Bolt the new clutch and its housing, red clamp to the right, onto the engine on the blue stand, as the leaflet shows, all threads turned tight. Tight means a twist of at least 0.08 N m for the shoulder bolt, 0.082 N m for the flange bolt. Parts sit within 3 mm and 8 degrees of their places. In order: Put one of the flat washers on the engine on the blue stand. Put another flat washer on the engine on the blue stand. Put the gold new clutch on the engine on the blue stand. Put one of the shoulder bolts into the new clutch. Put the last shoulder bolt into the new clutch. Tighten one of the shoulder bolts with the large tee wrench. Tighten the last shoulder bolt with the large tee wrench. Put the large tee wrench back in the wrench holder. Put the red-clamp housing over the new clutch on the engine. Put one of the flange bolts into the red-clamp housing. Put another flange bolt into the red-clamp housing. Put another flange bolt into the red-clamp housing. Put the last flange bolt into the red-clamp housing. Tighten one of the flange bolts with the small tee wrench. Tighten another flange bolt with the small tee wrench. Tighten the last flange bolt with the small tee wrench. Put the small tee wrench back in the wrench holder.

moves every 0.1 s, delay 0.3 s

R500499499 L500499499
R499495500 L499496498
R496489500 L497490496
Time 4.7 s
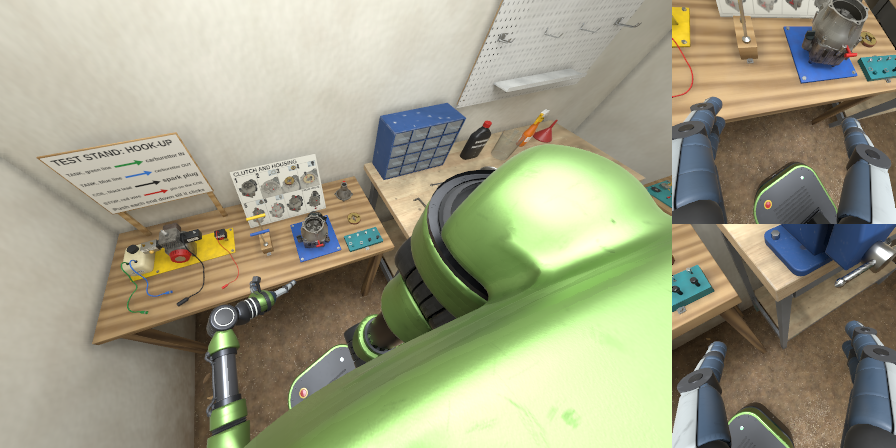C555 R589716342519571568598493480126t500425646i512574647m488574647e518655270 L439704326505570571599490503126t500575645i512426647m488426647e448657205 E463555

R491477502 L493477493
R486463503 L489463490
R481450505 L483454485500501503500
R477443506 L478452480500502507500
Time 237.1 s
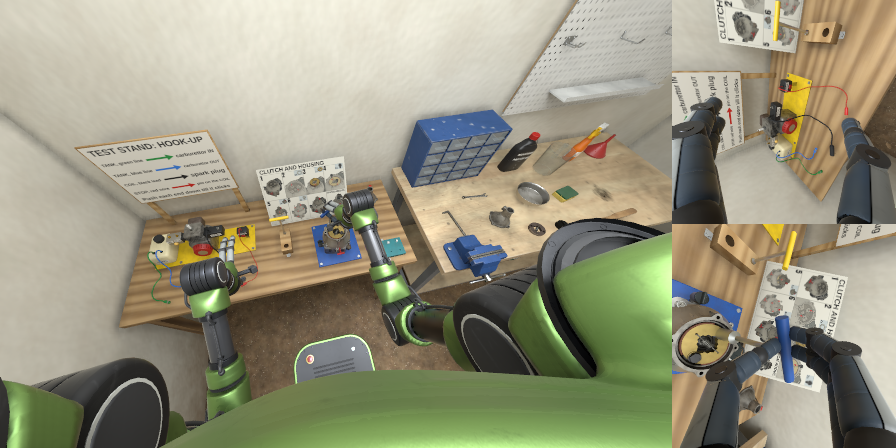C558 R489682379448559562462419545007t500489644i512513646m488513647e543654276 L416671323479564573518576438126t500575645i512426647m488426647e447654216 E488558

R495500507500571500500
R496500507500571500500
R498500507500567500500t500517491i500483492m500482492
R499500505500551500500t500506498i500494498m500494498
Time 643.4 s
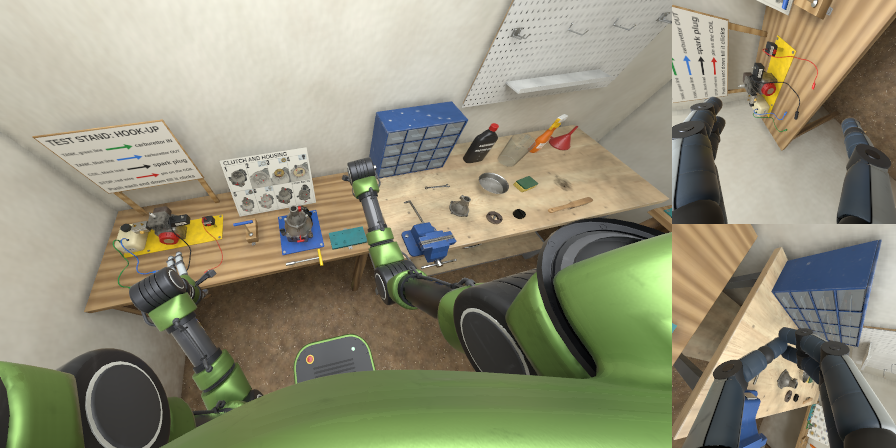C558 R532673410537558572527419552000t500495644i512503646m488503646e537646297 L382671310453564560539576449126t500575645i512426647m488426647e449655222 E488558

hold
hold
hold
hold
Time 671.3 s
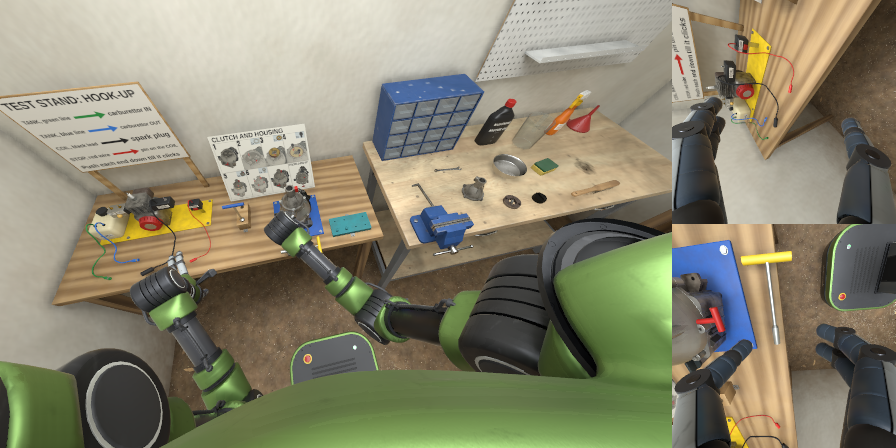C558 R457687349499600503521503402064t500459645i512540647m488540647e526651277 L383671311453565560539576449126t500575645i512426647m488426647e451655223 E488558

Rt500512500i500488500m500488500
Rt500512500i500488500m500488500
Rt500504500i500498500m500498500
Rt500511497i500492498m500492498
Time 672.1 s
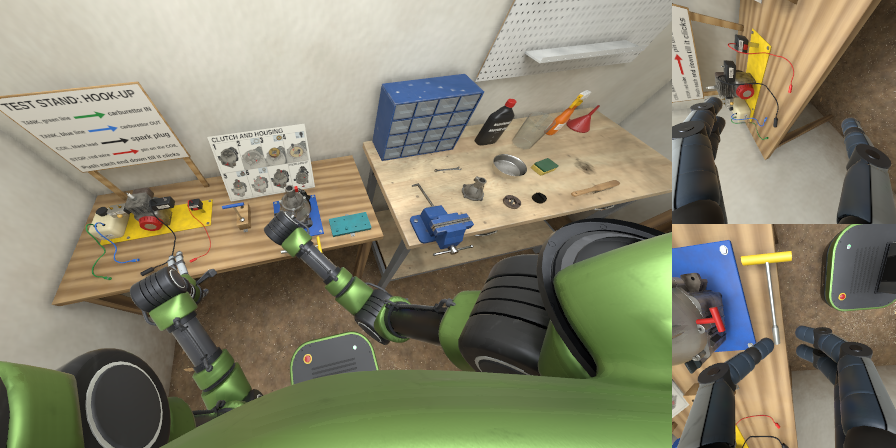C558 R457687349499600503521503402017t500484644i512518646m488518646e526651277 L383671311453565560539576449126t500575645i512426647m488426647e451655223 E488558

Rt500509496i500492497m500492497
Rt500500501i500499500m500499500
Rt500495502i500502501m500502501
hold
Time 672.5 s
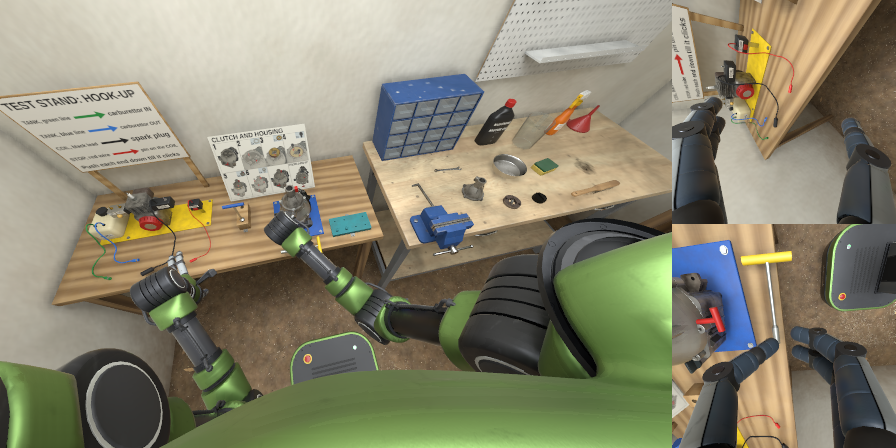C558 R457687349499600503521503402012t500486644i512515646m488515646e526651277 L383671311453565560539576449126t500575645i512426647m488426647e451655223 E488558

Ri500503501m500503501
Ri500501501
Rm500501501
hold
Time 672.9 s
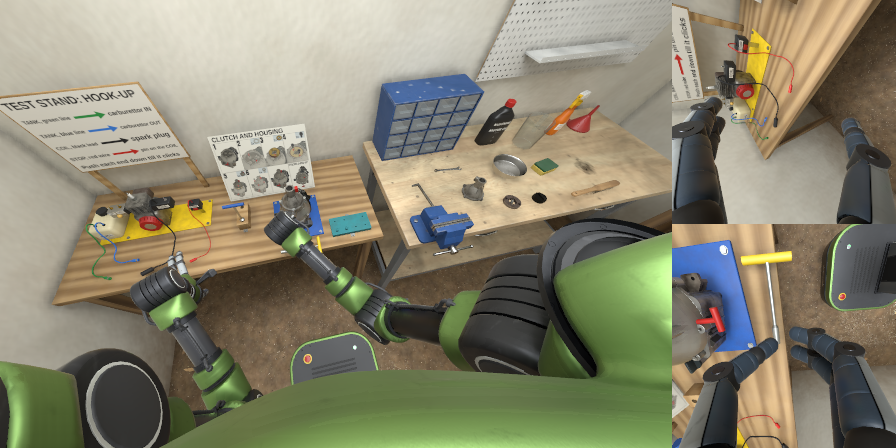C558 R457687349499600503521503402013t500484645i512515646m488514646e526651277 L383671311453565560539576449126t500575645i512426647m488426647e451655223 E488558

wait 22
R501501500
R501503500
R500508502499500500500
R500513503
R500518504499501500500
R500521505498501500500
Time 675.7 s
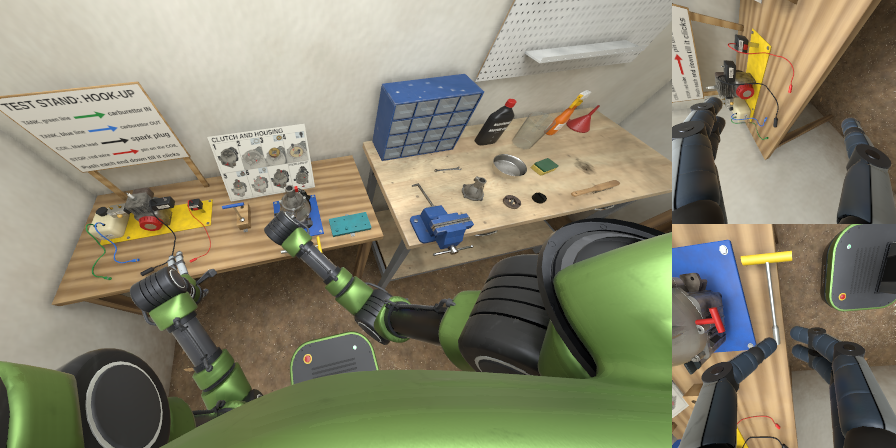C558 R457687350499600503521503402015t500483645i512515647m488516647e526651277 L383671311453565560539576449126t500575645i512426647m488426647e451655223 E488558

R499523505
R499524505498500500500
R499524505
R499524506498500500500
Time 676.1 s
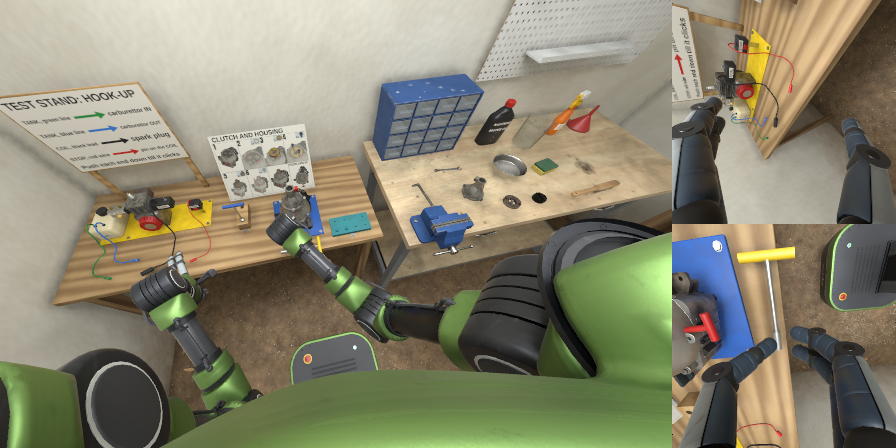C558 R457695351500600500520500402015t500483645i512515647m488516647e526650278 L383671311453565560539576449126t500575645i512426647m488426647e451655223 E488558

R499524506
R499524506498501500500
R500521505
R500516503
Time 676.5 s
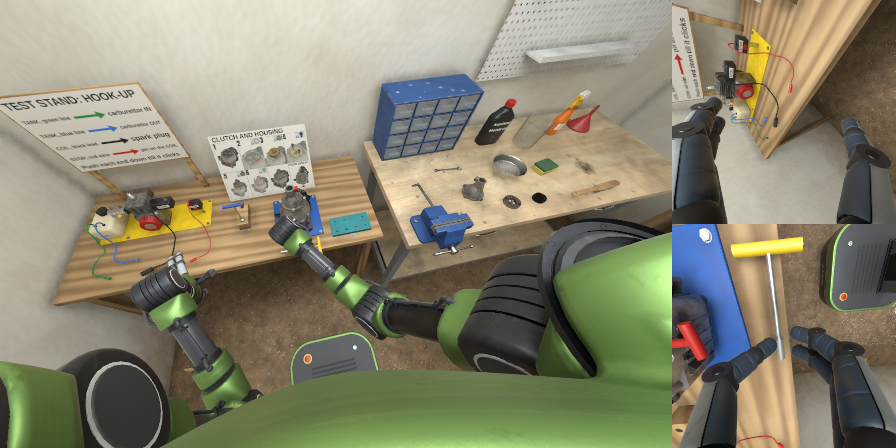C558 R456703354500600498520498402015t500483645i512515647m488516647e524650280 L383671311453565560539576449126t500575645i512426647m488426647e451655223 E488558

R501509501500500500500
R501504500
hold
hold
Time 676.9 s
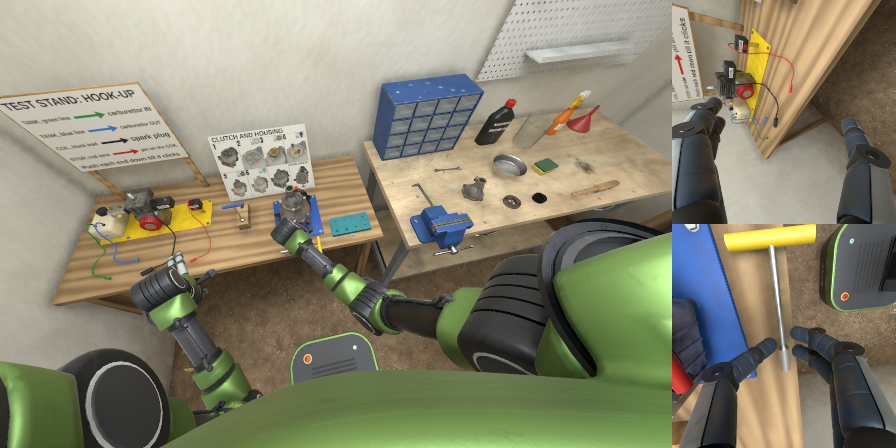C558 R456709355500600497519497402015t500483645i512515647m488516647e523649281 L383671311453565560539576449126t500575645i512426647m488426647e451655222 E488558

hold
R500502499
R500505499
R500510499
R501512499
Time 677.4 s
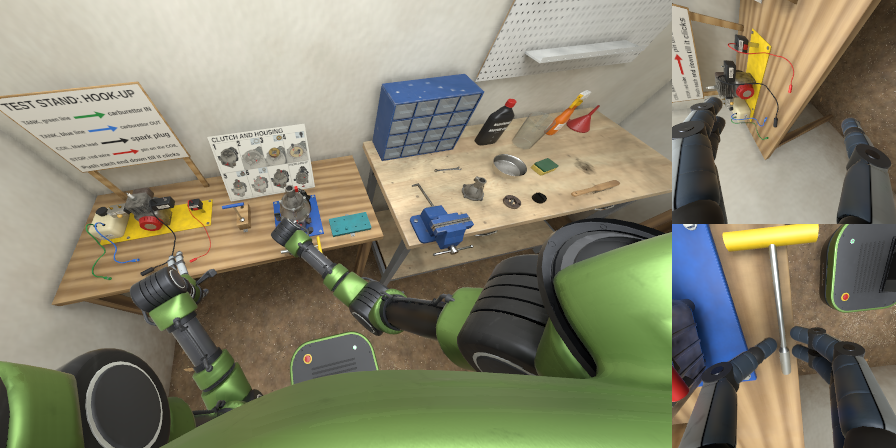C558 R456710355500600497520497402015t500483645i512515647m488516647e523649282 L383671311453565560539576449126t500575645i512426647m488426647e451655223 E488558

R501512499
R501510499
R501508499
R501507499
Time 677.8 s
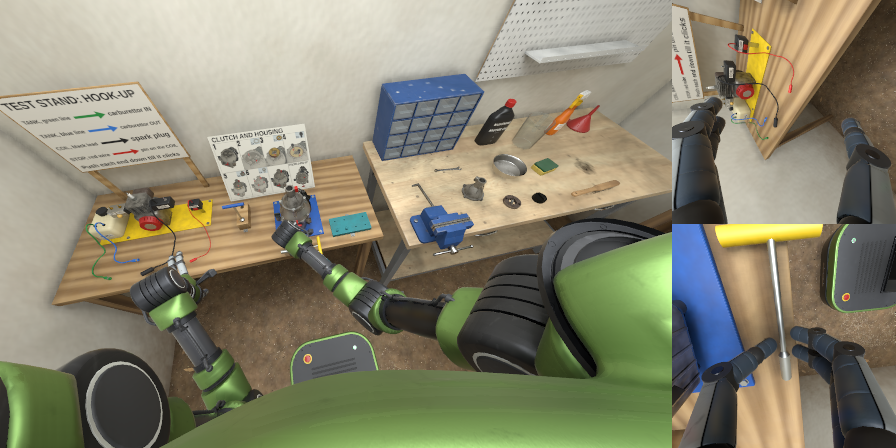C558 R455714355501600497520497402015t500483645i512515647m488516647e523649282 L383671311453565560539576449126t500575645i512426647m488426647e451655223 E488558

R501505500
R501505499
Rt500499501
hold
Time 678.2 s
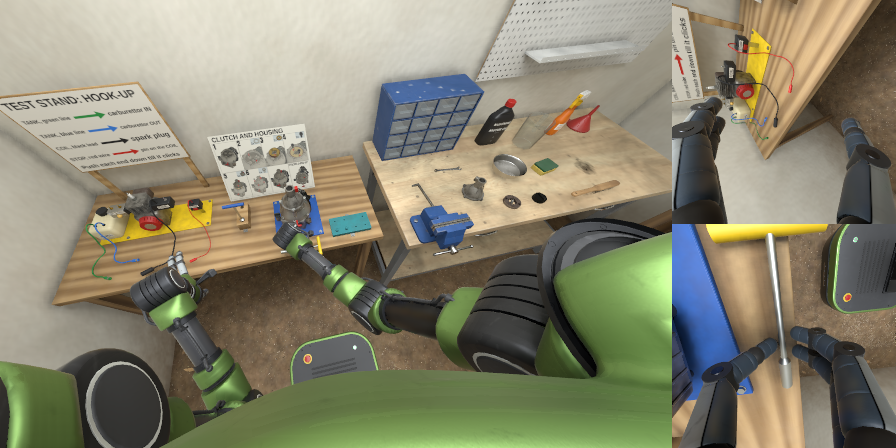C558 R455716355500600497520497402014t500484645i512515647m488516647e522649282 L383671311453565560539576449126t500575645i512426647m488426647e451655223 E488558

Rt500498502
hold
Rt500497502
Rm500499500
Rt500495502
hold
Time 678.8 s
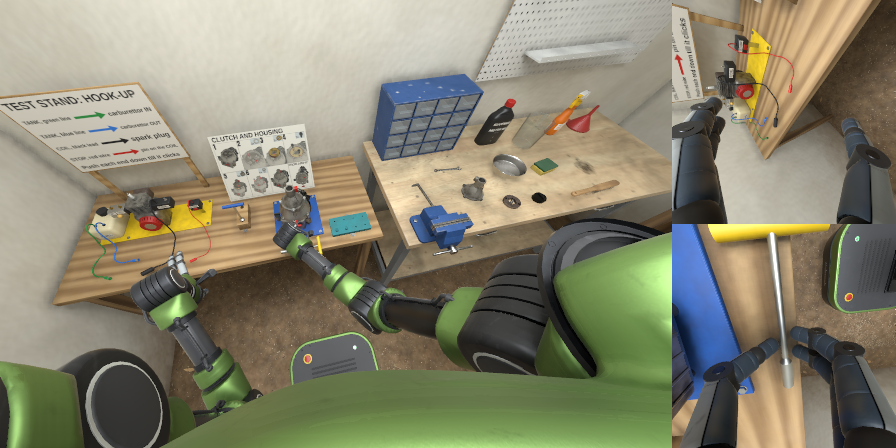C558 R455716356500600498520498402013t500486645i512515647m488516647e522648283 L383671311453565560539576449126t500575645i512426647m488426647e451655223 E488558

Rt500503501i500495500m500495500
Rm500495500
Rt500504501i500495500m500494500
Rt500505500i500495500m500494500
R502505496499500499500t500505500i500495500m500494500
Rt500503499i500497499m500497499
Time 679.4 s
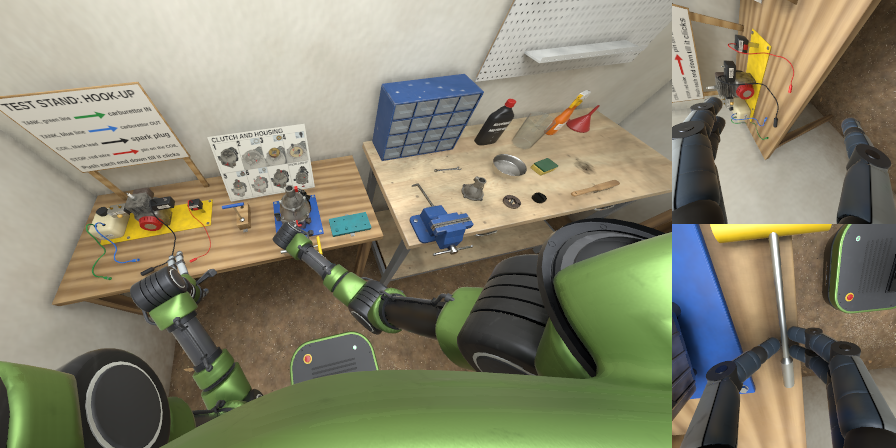C558 R455716356500600498520498402007t500488646i512511647m488511647e522648282 L383671311453565560539576449126t500575645i512426647m488426647e451655223 E488558

Rt500510495i500493496m500493496
Rt500516492i500489494m500489494
Rt500518491i500488494m500488494
Rt500516492
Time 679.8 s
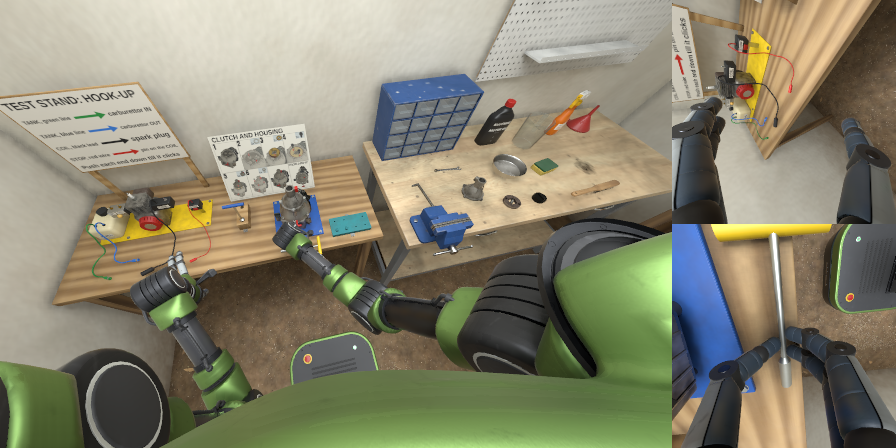C558 R455716356500600498520498402004t500488646i512509647m488509647e522648283 L383671311453565560539576449126t500575645i512426647m488426647e451655223 E488558

hold
R502504497
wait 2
Rt500521489i500484492m500483492
R502503498t500522488i500483492m500482491
R502501498t500523488
R501499498
R501496498
R501494498
R502495498t500520489i500483491
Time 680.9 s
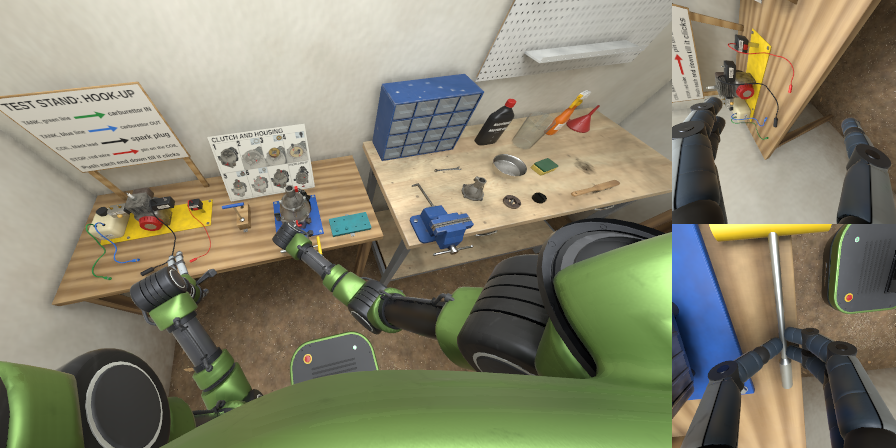C558 R455716356501600498520497402001t500490644i512508646m488508646e522648283 L383671311453565560539576449126t500575645i512426647m488426647e451655223 E488558

R502498499t500515492i500486493m500486493
R502499499t500509496i500490496m500490496
Rt500507497i500492497m500491496
Rt500493506i500502503m500502503
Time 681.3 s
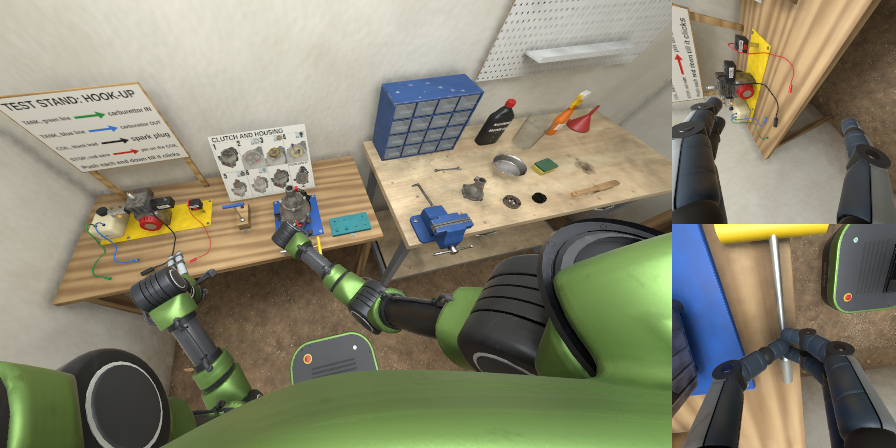C558 R455715355501600497520497402000t500500640i512503644m488503644e522649282 L383671311453565560539576449126t500575645i512426647m488426647e451655223 E488558

R501499499t500494503i500502501m500502501
Rt500505498i500493497m500493497
Rt500515491i500484492m500484492
R501498500t500512493i500487494m500487494
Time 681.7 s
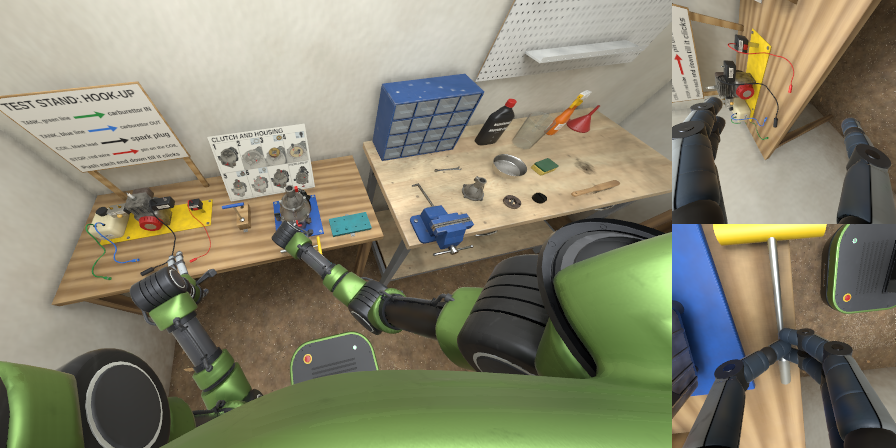C558 R455714355501600497520497402000t500498642i512504645m488504645e522649282 L383671311453565560539576449126t500575645i512426647m488426647e451655223 E488558

R501494499t500499499i500500498m500500498
R502489497500501501500t500484503i500514501m500514501
R503483496500502501500t500480504i500518502m500518502
R506480496500508503500
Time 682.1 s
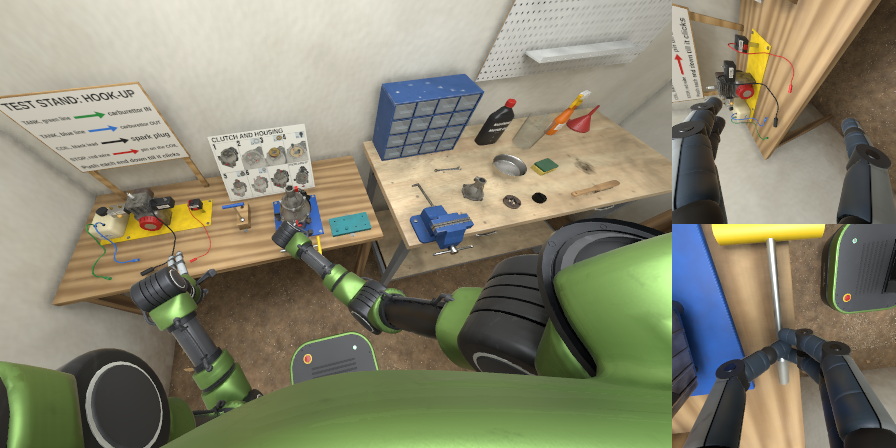C558 R455714355501600497520497402000t500499641i512502645m488502645e522648282 L383671311453565560539576449126t500575645i512426647m488426647e451655223 E488558

R513483496499516505500
R520488497497527508500i500503500m500503500
R526493498495536511500
R529496499493542513500
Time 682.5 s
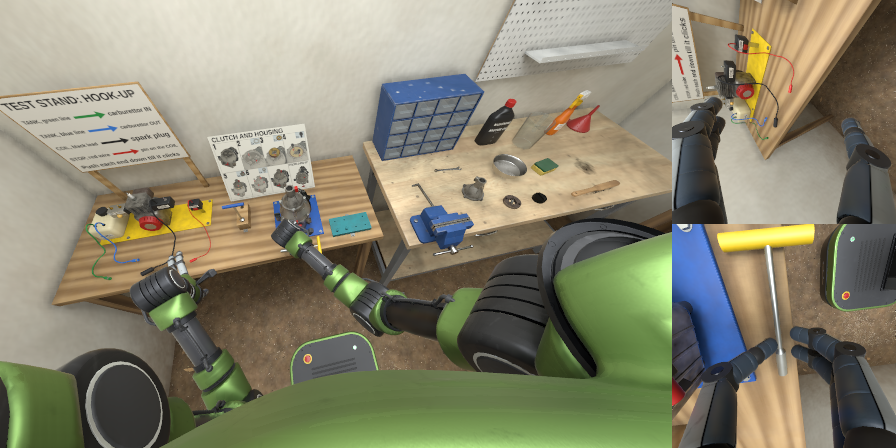C558 R456709355499600497517497401018t500482645i512517646m488517646e524649281 L383671311453565560539576449126t500575645i512426647m488426647e451655223 E488558

R531498499491544514500
R532498499489544513500
R532498498487543513500
R532498498484543512500
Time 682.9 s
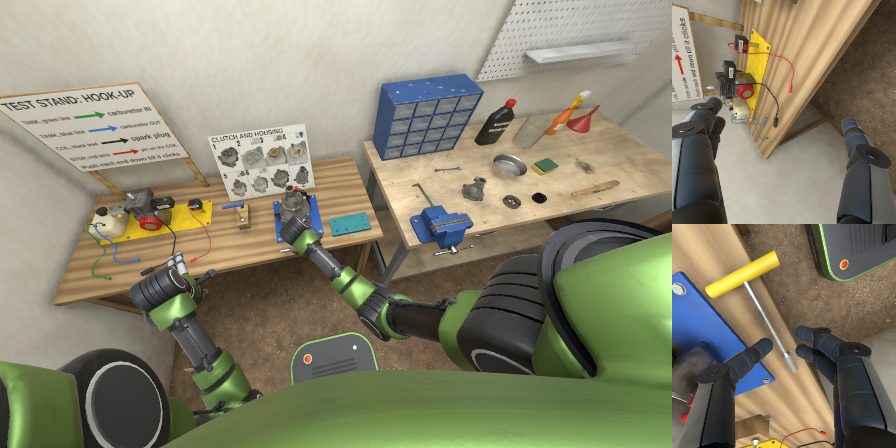C558 R463706354486599495480492402024t500479645i512520646m488520647e529651278 L383671311453565560539576449126t500575645i512426647m488426647e451655223 E488558

R531498499482542512500
R531499499480541512500
R530500499479539511500
R526504499481533509500
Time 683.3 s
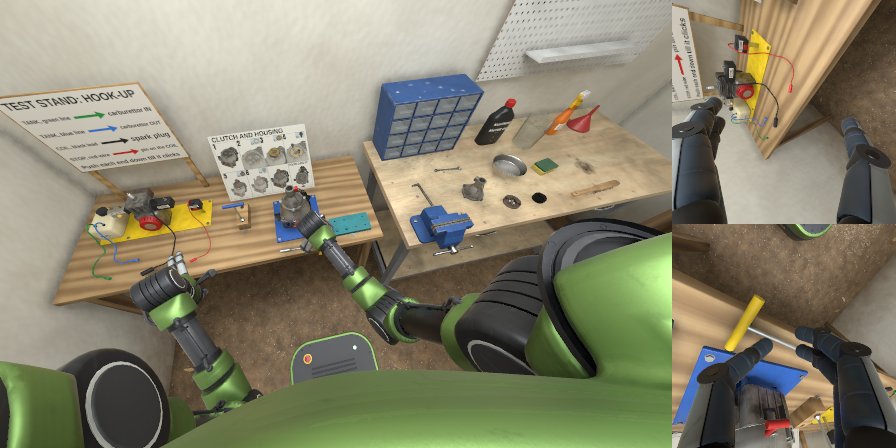C558 R473706353467594493438473427024t500479645i512520646m488520646e534653277 L383671311453565560539576449126t500575645i512426647m488426647e451655223 E488558

R519509501485525507500
R512514502490515504500
R505515502
R502513502
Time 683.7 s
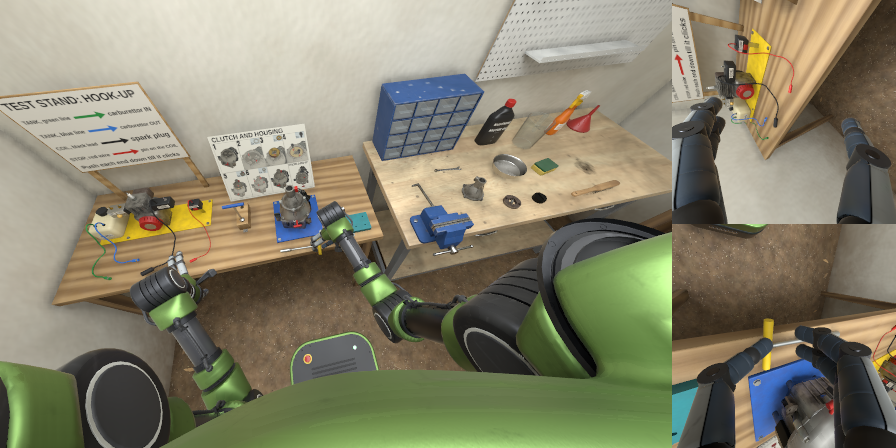C558 R483706353451587491418450470024t500479645i512520646m488520646e538653278 L383671311453565560539576449126t500575645i512426647m488426647e451655223 E488558

hold
R500503500500500500500
R501500499
hold
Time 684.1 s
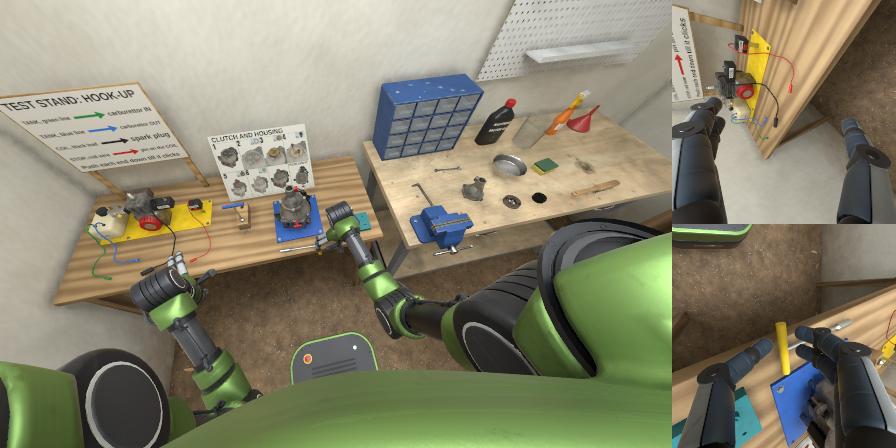C558 R485711354446584490417445486024t500479645i512520646m488520646e539653279 L383671311453565560539576449126t500575645i512426647m488426647e451655223 E488558

hold
hold
R498502499
R496505500
R494509500
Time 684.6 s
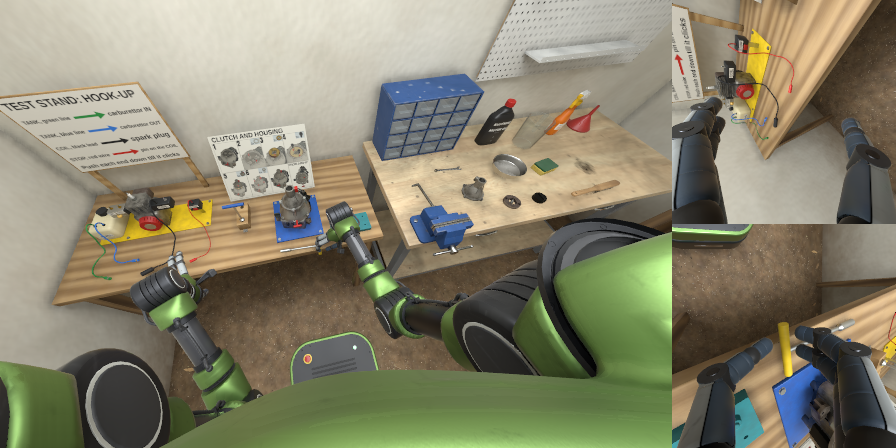C558 R485711354446584490417445486024t500479645i512520646m488520646e539653280 L383671311453565560539576449126t500575645i512426647m488426647e451655223 E488558

R493511500
R493511499
R494509499
R496507499
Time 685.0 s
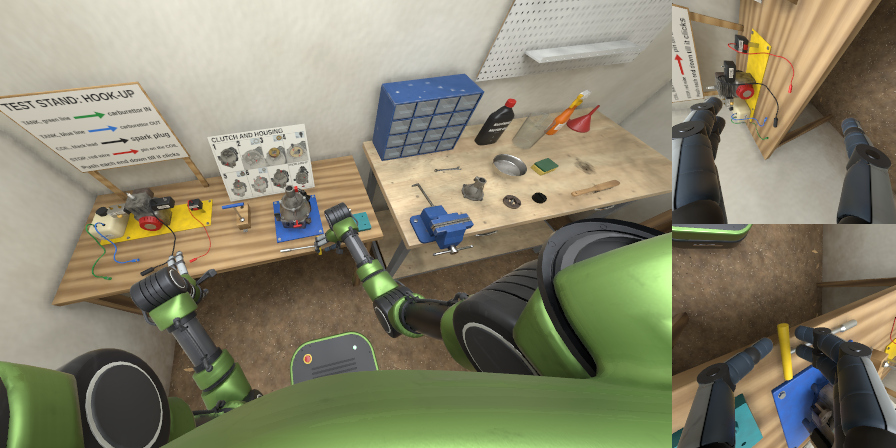C558 R484714354446584490417446486024t500479645i512520646m488520646e538652281 L383671311453565560539576449126t500575645i512426647m488426647e451655223 E488558

R497504499
hold
hold
R500500499
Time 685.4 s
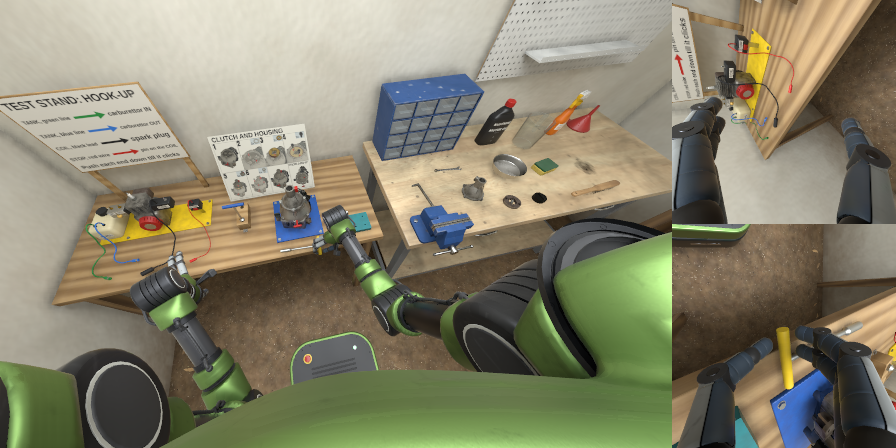C558 R482717354446584490417445486024t500479645i512520646m488520646e537652281 L383671311453565560539576449126t500575645i512426647m488426647e451655223 E488558

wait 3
Rt500505500i500496500m500495500
hold
Rt500505500i500496500
Rt500505500i500496500m500495500
